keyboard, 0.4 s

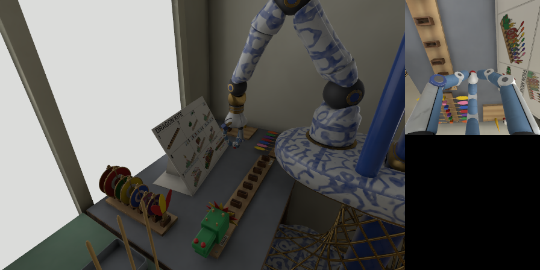R 125 464 804, 0 100 2, -39 -2 92, 19, tips 0 -17 146, 15 9 147, -15 9 147. Base. Camera 592, -2 46 89, 100 4 0

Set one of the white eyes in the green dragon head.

> a39 r16 s86 e12 x15 index 0 -1 -1
